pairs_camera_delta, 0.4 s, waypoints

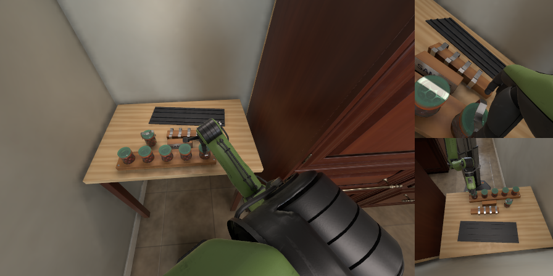R -18 25 728, 1 64 77, -10 -76 64, 55, tips 15 0 124, 15 94 125, 6 45 79, -10 40 66. Base. Camera 698, 0 -64 -77

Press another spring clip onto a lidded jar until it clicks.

position x=-18 y=-67 z=+18 rotation rx=-0.6 ry=+1.9 rz=+5.9 grip=-1 thumb thumb_x=+1 thumb_y=+0 thumb_z=+0 index index_x=+0 index_y=+0 index_z=+0 middle middle_x=+0 middle_y=-1 middle_z=-4 ring ring_x=+0 ring_y=+0 ring_z=+0 | base forward=+0 left=+0 turn_left=+0.0
